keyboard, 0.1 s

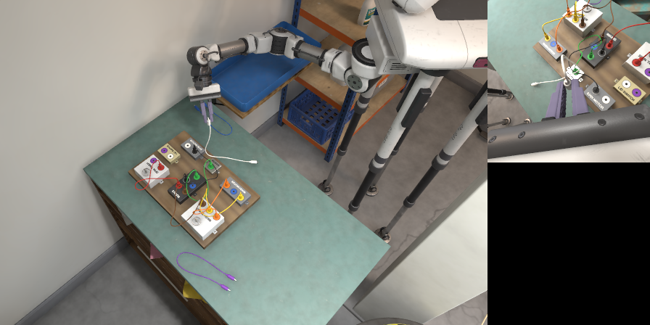R -105 1161 931, 14 77 -63, -98 0 -22, 11. Base. Camera 1385, 2 84 54, 100 -2 0

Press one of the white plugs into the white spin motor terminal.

> a21 f13 w4 k1 e2 x10
